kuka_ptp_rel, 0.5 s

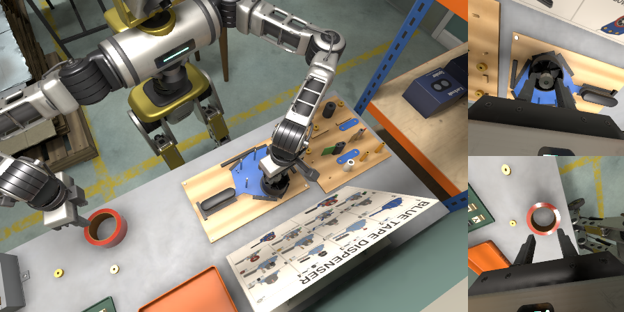R joints 113 103 -97 129 -84 105 -46, 264 -405 1005, 0 0 -100, -96 29 0, 44. L joints 86 22 -87 88 87 -91 -119, 467 57 936, -1 -2 -100, -8 -100 2, 38. Torso joints 404. Base. Camera 653 -209 1659, -38 26 -89, 61 79 -3

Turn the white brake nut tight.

R: PTP_REL {A1 0.02, A2 -0.06, A3 0.05, A4 0.00, A5 0.06, A6 0.06, A7 0.07}
L: PTP_REL {A1 -0.45, A2 -0.12, A3 0.70, A4 -0.17, A5 -0.43, A6 -0.61, A7 63.49}
